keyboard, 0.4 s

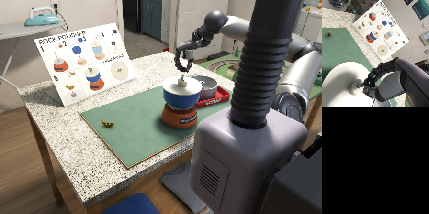R 90 357 819, 0 100 0, -73 0 68, 20, tips 13 21 105, 21 53 106, 5 54 105, -8 36 47. Base. Camera 1471, 1 54 84, 100 -3 0

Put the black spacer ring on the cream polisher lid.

> f9 x15 thumb 0 1 0 index -1 -1 0
